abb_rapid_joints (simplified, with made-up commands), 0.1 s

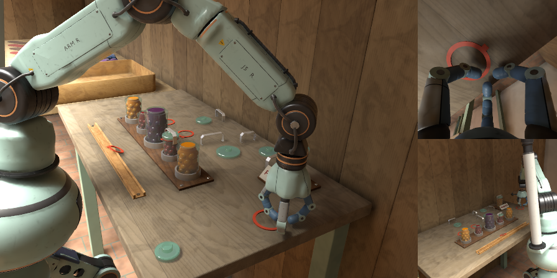R joints 42 43 82 9 48 30, 409 -394 11, 0 0 -100, 22 -98 0, 22, tips 0 -19 132, 16 9 132, -16 9 133. Torso joints 216. Base. Camera -39 -840 491, 45 79 -42, 87 -49 2
MoveAbsJ [41.9,43.1,81.8,8.8,47.9,30.1], v10, fine, tool0;
g_MoveTo 21.9;
Set_thumb [0.0,-19.2,132.4];
Set_index [16.2,9.3,132.2];
Set_middle [-16.4,9.5,132.8];
Set_torso [216.0];
Set_base [0.0,0.0,0.0];

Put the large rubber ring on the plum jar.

MoveAbsJ [41.7,43.9,81.9,9.0,46.9,30.0], v60, fine, tool0;
Set_index [16.6,9.4,132.2];
Set_middle [-16.0,9.8,132.1];
